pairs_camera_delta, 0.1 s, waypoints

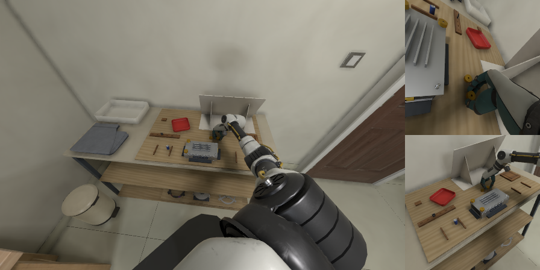R 109 21 943, 0 70 72, -77 -45 44, 17, tips 15 31 124, 24 62 125, 7 64 125, -10 43 56, -22 42 51. Base. Head -39 45. Camera 719, 0 -70 -72

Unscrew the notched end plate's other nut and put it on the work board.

position x=+0 y=+0 z=+0 rotation rx=+0.0 ry=-0.2 rz=-0.3 grip=+23 thumb thumb_x=+0 thumb_y=-13 thumb_z=+0 index index_x=+0 index_y=+12 index_z=+0 middle middle_x=+0 middle_y=+11 middle_z=+0 ring ring_x=+0 ring_y=-1 ring_z=+3 little little_x=+1 little_y=-2 little_z=+3 | base forward=+0 left=+0 turn_left=+0.0 | head pan=+0.3 tilt=-0.1
